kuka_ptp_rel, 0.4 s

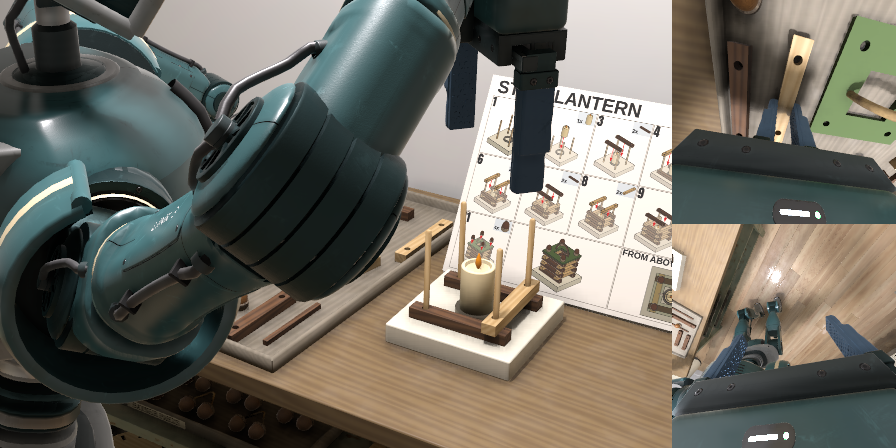R joints 158 55 -114 102 -45 115 -130, 312 -279 507, 0 0 -100, 0 -100 0, 110. L joints 75 98 -110 83 97 -57 20, 254 636 24, -1 0 -100, 61 -80 -1, 19. Torso joints 443. Base. Camera 17 -953 799, 23 87 -44, 96 -26 -1

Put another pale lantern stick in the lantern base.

R: PTP_REL {A1 -0.05, A2 0.00, A3 -0.02, A4 -0.04, A5 -0.04, A6 -0.01, A7 -0.05}
L: PTP_REL {A1 1.80, A2 3.49, A3 7.50, A4 6.01, A5 -3.91, A6 -8.89, A7 4.00}
L: GRIP(0.0)
